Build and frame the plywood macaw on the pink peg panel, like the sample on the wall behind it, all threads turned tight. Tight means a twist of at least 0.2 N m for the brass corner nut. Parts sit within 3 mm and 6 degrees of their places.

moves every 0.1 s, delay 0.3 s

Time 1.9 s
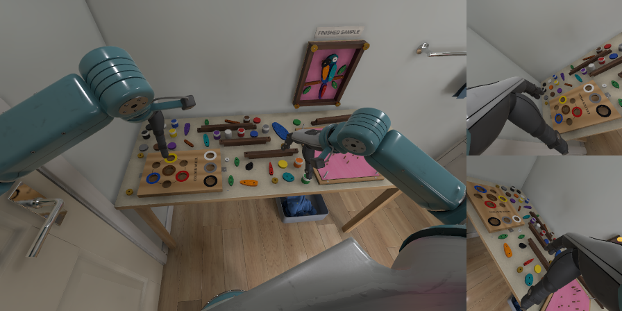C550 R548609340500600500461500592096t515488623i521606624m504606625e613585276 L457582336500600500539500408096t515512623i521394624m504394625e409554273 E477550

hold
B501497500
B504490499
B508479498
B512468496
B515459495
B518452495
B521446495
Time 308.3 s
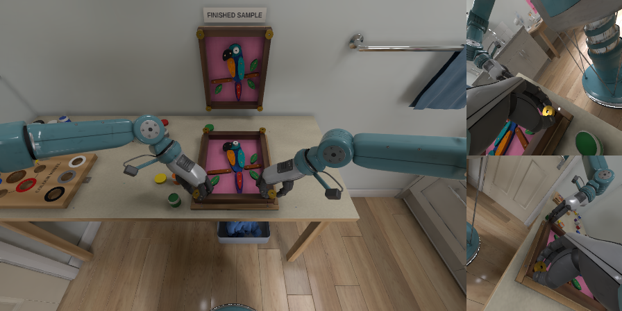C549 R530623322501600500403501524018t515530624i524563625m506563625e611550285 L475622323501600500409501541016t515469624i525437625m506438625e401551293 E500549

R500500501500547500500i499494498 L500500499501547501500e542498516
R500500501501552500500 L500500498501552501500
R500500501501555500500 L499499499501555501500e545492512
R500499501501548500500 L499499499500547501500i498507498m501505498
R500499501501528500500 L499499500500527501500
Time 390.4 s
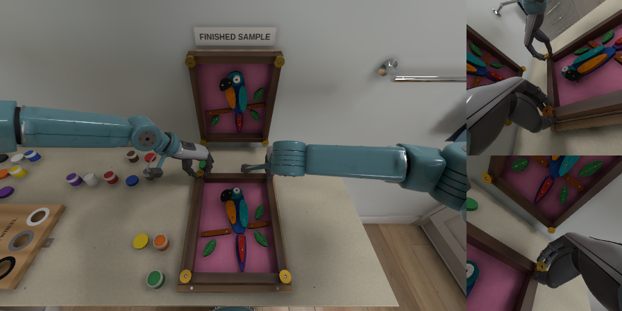C549 R530622341500600501521500598017t515531624i524562625m505562625e595562294 L475622341500600500408500461017t513469624i524437625m506437625e403540295 E500549

R500500500499551500500e457505510 L500500498500551500500
R500499499499537500500t503517495m500493497 L501499498500537500500
R501499499500516499500 L501499498499516500500
R501499499500504499500
L500499498500501501500t503484495m500508497
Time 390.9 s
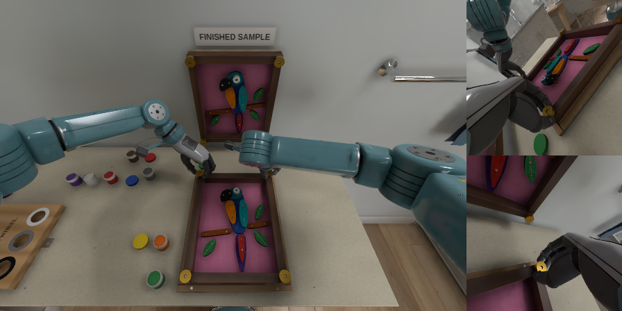C549 R530623341499600500580500560017t515531624i524562625m505562625e577566298 L475622341500600500405500531017t514469624i524437625m506437625e412555298 E500549

hold
Rt502515496i499493498m501494498
Rt502511497i499495499m501496499
Rt501507498i499497499m500497499 Lt502490498i499504499m500505499
R500500500t500501500i500499500m499499500 Lt500498500i500501500m500501500
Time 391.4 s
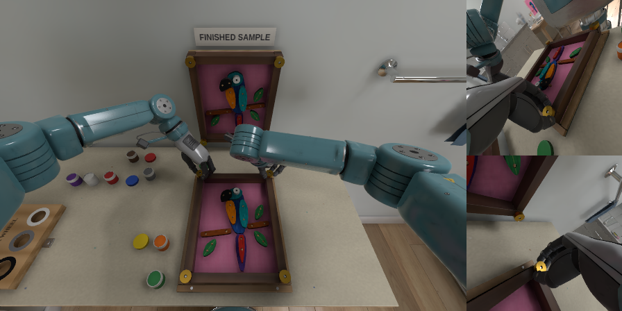C549 R530623341500600500588500548017t515531624i524562625m505562625e574567299 L475623341501600500410501544018t514470624i524437625m506437625e417556299 E500549

Rt500499500i500501500m499500500 Lt500501500i500499500m500499500
Rt500499500m500501500 L500500498t500501500i500498500m500498500
Rt500499500i500502500m500502500 Lt501501499i500497500m500498499
Rt500498500i500503500m500503500 Lt501501499i500497500m500497499
Rt500496500i500505500m500505500 Lt501503499i500496500m500496500
Lt501503500
Rm501503500 Lm500498500
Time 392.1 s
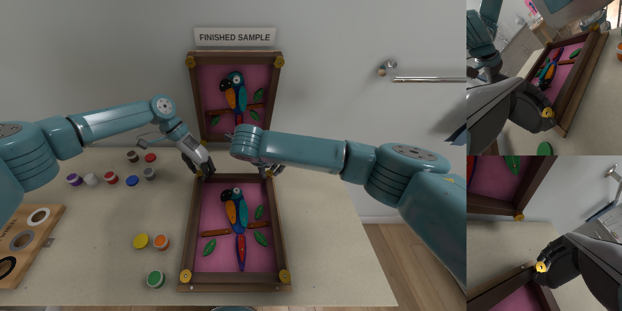C549 R530623341500600500588500548021t515528625i524564625m506564625e574567299 L475622341501600500410501544023t514473625i524435625m506435625e417556299 E500549

Li500499500
R500499500500492500500e507489503 L500500500500492500500m500499500
R500500500500472500500e523479503 L499500501500472501500t500499500
R500500500500456500500 L499500500500456501500
R500500499499454500500 L500500499500454500500e465485485
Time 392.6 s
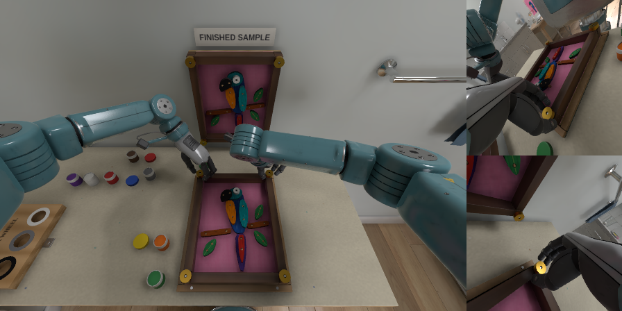C549 R530623341500600500588500548030t515524625i524569625m506569625e574567299 L475622341500600500410500544030t515476624i524432625m506431625e416556299 E500549

R501500499499458500500 L501500499500458499500e477475492
R501500500500464501500 L500500500500463499500
R500500500500470501500 L500500500500469499500
R500500500500473500500 L500499500500472499500e497486499
R500500501500472500500 L501500499499472500500e495505496
